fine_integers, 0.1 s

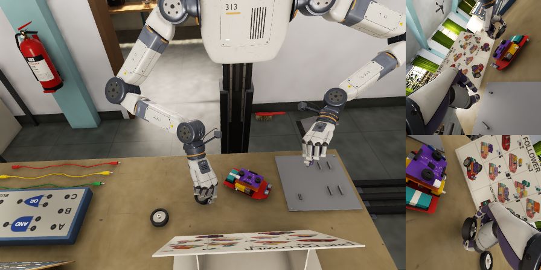R 476 -157 48, 15 -22 -96, 83 56 0, 37, tips 15 10 124, 15 81 125, 6 44 66, -10 42 59, -22 41 54. L 400 201 106, 48 -4 -88, -61 71 -36, 0, tips 15 -37 124, 16 -57 126, 6 -44 74, -10 -41 66, -21 -39 60. Base. Camera 932 -108 771, -72 -5 -70, -1 100 -7
47619,-15742,4817,13512,25598,-1816,3722,1531,1029,12419,1488,8114,12544,610,4388,6638,-984,4195,5916,-2185,4071,5367,39986,20099,10601,-10130,24828,-3074,0,1518,-3689,12438,1590,-5687,12566,633,-4369,7392,-981,-4062,6610,-2086,-3932,5975,0,0,0

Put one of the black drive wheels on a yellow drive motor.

47657,-15877,5257,15536,27361,36,2214,1537,1559,12405,1526,7591,12523,610,4438,6765,-988,4124,6009,-2161,4071,5380,39963,20105,10614,-10130,24827,-3079,0,1554,-3662,12436,1577,-5677,12563,630,-4364,7394,-995,-4017,6580,-2061,-3927,5983,1,13,-1
